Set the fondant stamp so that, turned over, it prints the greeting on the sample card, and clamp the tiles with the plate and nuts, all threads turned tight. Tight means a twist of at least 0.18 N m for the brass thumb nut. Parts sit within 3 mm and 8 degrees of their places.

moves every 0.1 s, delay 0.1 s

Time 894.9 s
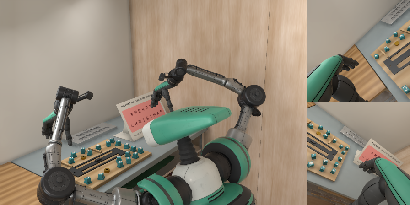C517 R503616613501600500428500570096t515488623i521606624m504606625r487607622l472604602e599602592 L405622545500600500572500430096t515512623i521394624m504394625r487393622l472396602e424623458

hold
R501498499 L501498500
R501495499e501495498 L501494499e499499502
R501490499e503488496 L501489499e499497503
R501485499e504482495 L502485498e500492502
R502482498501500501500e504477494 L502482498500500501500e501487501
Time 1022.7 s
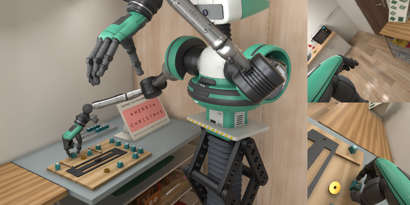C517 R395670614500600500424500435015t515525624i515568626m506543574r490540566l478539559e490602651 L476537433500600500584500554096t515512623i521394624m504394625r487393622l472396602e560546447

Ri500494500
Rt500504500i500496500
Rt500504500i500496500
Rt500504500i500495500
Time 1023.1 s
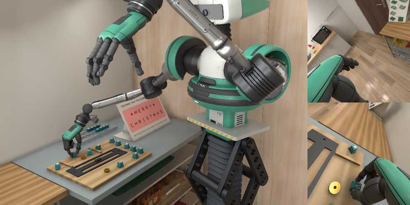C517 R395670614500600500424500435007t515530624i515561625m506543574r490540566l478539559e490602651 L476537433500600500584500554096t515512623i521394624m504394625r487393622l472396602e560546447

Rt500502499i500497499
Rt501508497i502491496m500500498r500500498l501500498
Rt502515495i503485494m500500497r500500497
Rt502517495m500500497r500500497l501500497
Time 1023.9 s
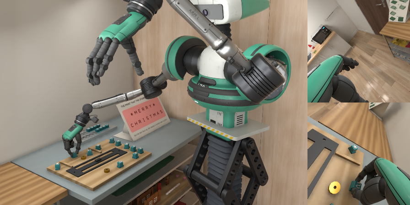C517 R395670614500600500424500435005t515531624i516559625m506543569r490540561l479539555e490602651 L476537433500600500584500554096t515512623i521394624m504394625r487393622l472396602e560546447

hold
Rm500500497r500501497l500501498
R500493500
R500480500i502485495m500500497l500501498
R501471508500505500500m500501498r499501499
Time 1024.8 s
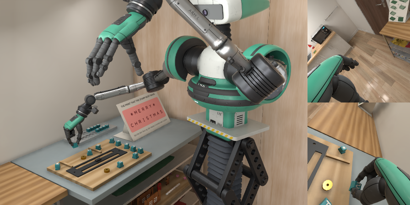C517 R396658622500600500414500448005t515531624i516559625m506545563r490541557l478541552e495595660 L476537433500600500584500554096t515512623i521394624m504394625r487393622l472396602e560546447

R506497559500529499500
R506500560500529500500
R507501560501530500500
R508501561501530499500
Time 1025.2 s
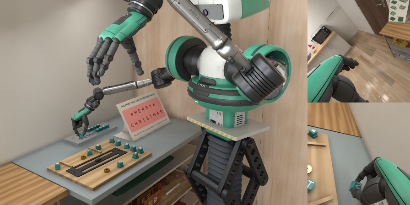C517 R399656644500600499401499485005t515531624i516559625m506545563r490543556l478542551e504594666 L476537434500600500584500554096t515512623i521394624m504394625r487393622l472396602e560546447

R508500561501530499500
R507502559500529499500
R507504557501528500500
R506508551501525499500
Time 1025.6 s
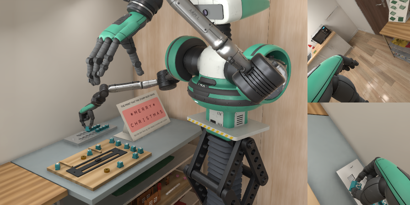C517 R403656668500600499403500525005t515531624i516559625m506545563r490543556l478542551e511597666 L476537433500600500584500554096t515512623i521394624m504394625r487393622l472396602e560546447

R506512542501522499500
R504516529500518500500
R503519518500513500500
R502520509501508500500
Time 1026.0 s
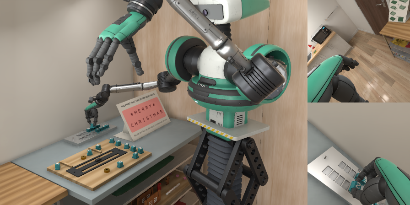C517 R405660685500600499416500554005t515531624i516559625m506545563r490543556l478542551e510599665 L476537434500600500584500554096t515512623i521394624m504394625r487393622l472396602e560546447

R501518503501504499500
R500512500
hold
R500501500
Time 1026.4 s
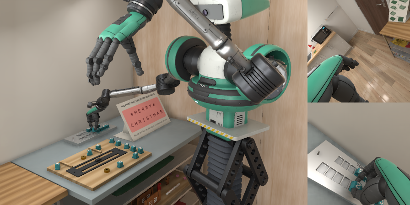C517 R406667687500600500420501560005t515531624i516559625m506545563r490543556l478542551e508602662 L476537433500600500584500554096t515512623i521394624m504394625r487393622l472396602e560546447

hold
hold
R499503502500502500500
R498505504500503500500
R498506504
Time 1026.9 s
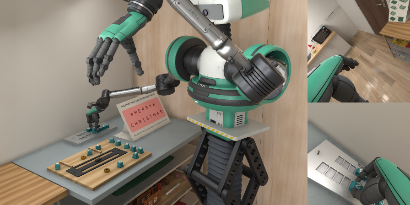C517 R405667688500600500420500560005t515531624i516559625m506545563r490543556l478542551e508602662 L476537433500600500584500554096t515512623i521394624m504394625r487393622l472396602e560546447

R499504503
R500504502
R500503502
R500504501
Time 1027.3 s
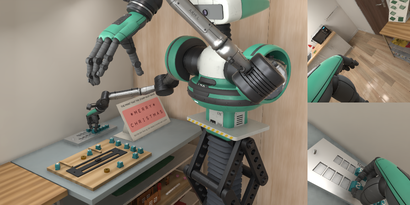C517 R405670689500600500421500562005t515531624i516559625m506545563r490543556l478542551e507602661 L476537433500600500584500554096t515512623i521394624m504394625r487393622l472396602e560546447

R500504500
R500503499
hold
hold
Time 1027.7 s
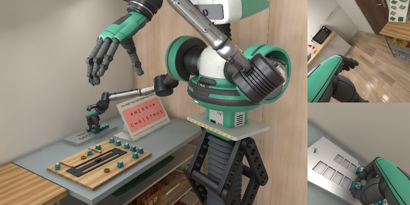C517 R405671689500600500421500562005t515531624i516559625m506545563r490543556l478542551e506603661 L476537433500600500584500554096t515512623i521394624m504394625r487393622l472396602e560546447

hold
R500500500
R500501500t502512497i502488496
R500501500t501504499i501496499
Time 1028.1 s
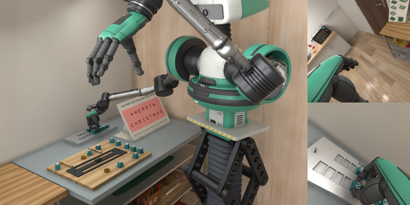C517 R405671689500600500422500562005t515532624i516559625m506545563r490543556l478542551e506603661 L476537434500600500584500554096t515512623i521394624m504394625r487393622l472396602e560546447

Rt500499500i500501500
Rt500499500i500501500
Rt500498500i500502500
Rt500498500i499502500
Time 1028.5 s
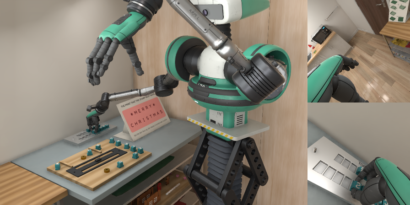C517 R405672689500600500421500562008t515530624i516561626m506545563r490543556l478542551e506603660 L476537433500600500584500554096t515512623i521394624m504394625r487393622l472396602e560546447

Rt500495500i499506500m500500502r500499501l500499501
Rt500497500m500499505r500499502
Rm500499504r500498506l501498505
Rm500499507r500499504l501499504
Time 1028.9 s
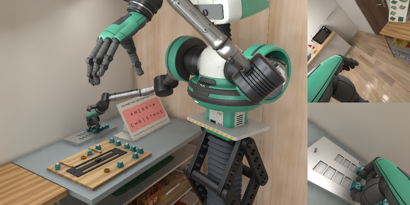C517 R405672689500600500421500562013t515526624i515565626m506544564r490542557l478541551e506603660 L476537433500600500584500554096t515512623i521394624m504394625r487393622l472396602e560546447

Rm500500505l501498504
Rm500500505r500498503l501499503
Rr500498503
Rm500500502r500499503l500500502
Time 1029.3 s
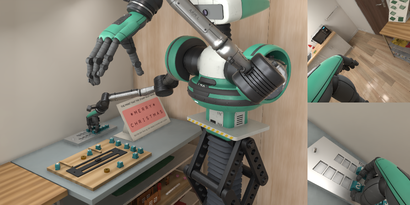C517 R405672689500600500422500562015t515526624i515568626m506543572r490540562l479539557e506603660 L476537433500600500584500554096t515512623i521394624m504394625r487393622l472396602e560546447

hold
Rr500501501l500500501
R500493500r500501501l500500501e501495505
R500480500r500501501
R501473498500494500500
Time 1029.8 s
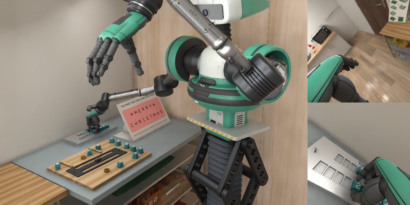C517 R405671689500600500422500562015t515526624i515568626m507543574r490540565l479539559e506602661 L476537433500600500584500554096t515512623i521394624m504394625r487393622l472396602e560546447

R503477494500482500500
R504484491500473500500
R504488487500469500500
R505491484499469500500
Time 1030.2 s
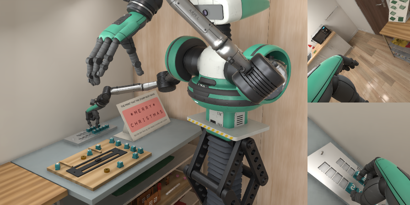C517 R406662687500600500410500545015t515526624i515568626m507543574r490540566l478539559e510598666 L476537433500600500584500554096t515512623i521394624m504394625r487393622l472396602e560546447

R505494483499469500500
R505496482499469500500
R505497482499468501500
R506498481499468500500
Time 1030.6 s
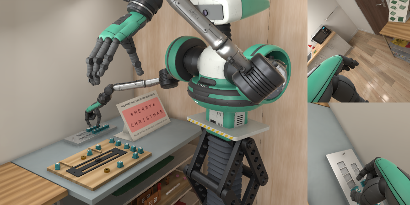C517 R407659680501600500400501503015t515526624i515568626m507543574r490540566l478539559e513595668 L476537434500600500584500554096t515512623i521394624m504394625r487393622l472396602e560546447

R507498482499469500500
R506498481500469500500
R506499481500469500500
R506499481499468500500
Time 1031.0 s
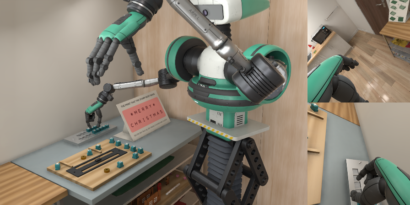C517 R410659673500600501408500461015t515526624i515568626m507543574r490540566l478539559e511595667 L476537434500600500584500554096t515512623i521394624m504394625r487393622l472396602e560546447

R506500482499468500500
R506499482499469500500
R506499481500469500500
R506499481500469500500
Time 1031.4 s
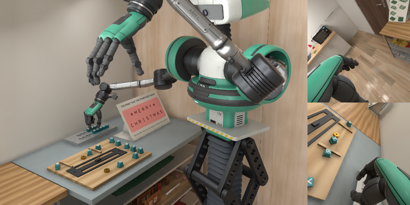C517 R412659665500600500434500425015t515526624i515568626m507543574r490540566l478539559e505595665 L476537433500600500584500554096t515512623i521394624m504394625r487393622l472396602e560546447

R506499481500469500500
R506499482500469500500
R506499482500469500500e475491491
R506499481500469499500
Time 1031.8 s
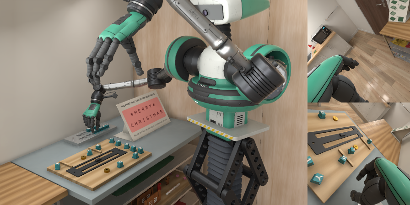C517 R414658657499600500471500404015t515526624i515568626m507543574r490540566l478539559e496594662 L476537433500600500584500554096t515512623i521394624m504394625r487393622l472396602e560546447

R506499481500469499500
R506499481500469500500
R506499482500469500500
R506500481499469500500
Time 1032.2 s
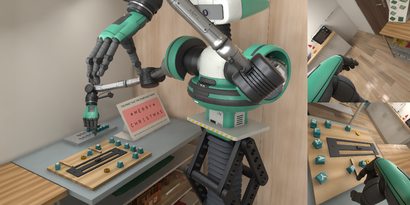C517 R416658650499600500514500401015t515526624i515568626m507543574r490540566l478539559e487591658 L476537433500600500584500554096t515512623i521394624m504394625r487393622l472396602e560546447

R506500481499468499500
R506501481500469499500
R506501481500469500500
R507503481500469500500
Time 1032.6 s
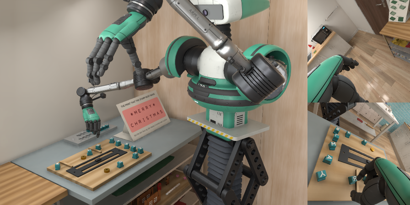C517 R418658643500600500555500416015t515526624i515568626m507543574r490540566l478539559e480592651 L476537433500600500584500554096t515512623i521394624m504394625r487393622l472396602e560546447

R506504482500469500500
R505507484500469500500
R505511486500469500500
R503510491500476500500
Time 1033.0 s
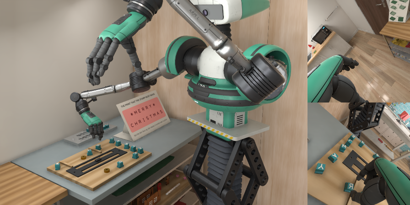C517 R420660635500600499585500447015t515526624i515568626m507543574r490540566l478539559e476593645 L476537433500600500584500554096t515512623i521394624m504394625r487393622l472396602e560546447

R501506495501488500500
hold
R501500500500500500500
hold
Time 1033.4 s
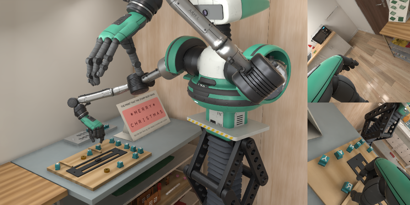C517 R421663633500600500594500467015t515526624i515568626m507543574r490540566l478539559e475594642 L476537433500600500584500554096t515512623i521394624m504394625r487393622l472396602e560546447

R501500501
R500504505500501500500
R500509509500502500500
R500513508500503500500
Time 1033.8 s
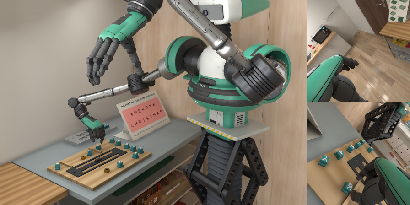C517 R421664634500600500594500467015t515526624i515568626m507543574r490540566l478539559e475594642 L476537433500600500584500554096t515512623i521394624m504394625r487393622l472396602e560546447

R500514504
R500512501500501500500
R500510500
hold
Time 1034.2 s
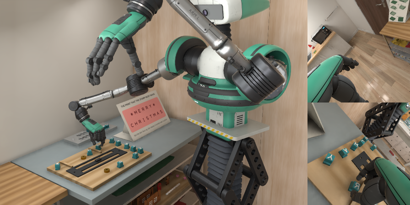C517 R421669636500600499593500464015t515526624i515568626m507543574r490540566l478539559e474595639 L476537434500600500584500554096t515512623i521394624m504394625r487393622l472396602e560546447

hold
hold
Rt500504500i500494500
R500500500
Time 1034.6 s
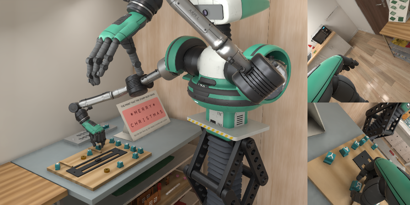C517 R421670636500600500593500464014t515526624i515567626m507543574r490540566l478539559e473595638 L476537433500600500584500554096t515512623i521394624m504394625r487393622l472396602e560546447

Rt500504500i501494500
Rt500504500i501493499
Ri501494500
Rt500501500i500497499
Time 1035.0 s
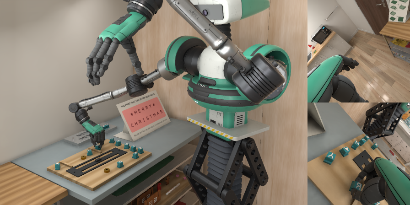C517 R421671636500600500593500464007t515530624i516561626m507543574r490540566l478539559e473595638 L476537433500600500584500554096t515512623i521394624m504394625r487393622l472396602e560546447

Rt501508498i501491497m500500498r500500499l500501499
Rt501515495i502486494m500500497r500500497l501500497
Rt502518494i503485494m500500497l501501497
Rt502518494i503484494m500500497r500500497
